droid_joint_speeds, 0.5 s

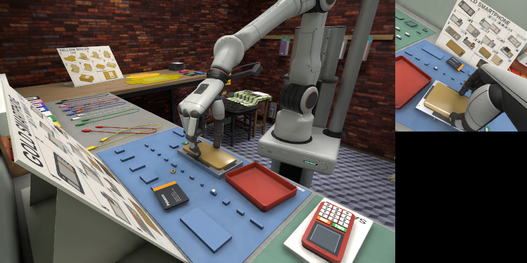R joints 25 -7 125 16 32 -33, 542 -143 44, 3 12 -99, 96 -27 -1, 32, tips 23 29 177, 22 102 177, 9 62 98, -14 58 87, -31 57 79. Torso joints 369. Base. Camera 1014 154 344, -75 -52 -41, -57 82 -1

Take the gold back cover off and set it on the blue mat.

[0.00, -0.03, -0.04, -0.07, 0.07, 0.04, 0.88, 0.000, 0.009, -0.002, 0.000, -0.008, -0.001, 0.000, 0.001, -0.004, 0.001, 0.002, -0.002, 0.000, 0.001, -0.002, 0.001, 0.000, 0.000, 0.000]
